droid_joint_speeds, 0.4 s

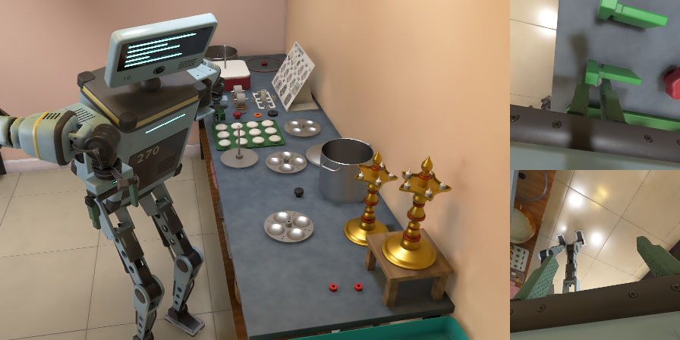R joints 16 122 21 118 124 -85 35, 373 -374 383, 0 0 -100, 0 -100 0, 110. L joints 106 144 -143 63 -55 41 42, -292 703 22, -9 8 -99, 66 75 0, 15. Torso joints 436. Base. Camera 1300 -945 1169, -53 65 -54, 78 63 0

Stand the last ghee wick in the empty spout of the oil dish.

[0.00, 0.00, 0.00, 0.00, 0.00, 0.00, 0.00, 0.00, -0.37, 0.01, 0.13, 0.42, 0.02, -0.11, 0.20, 0.88, 0.000, 0.000, 0.000, 0.000]
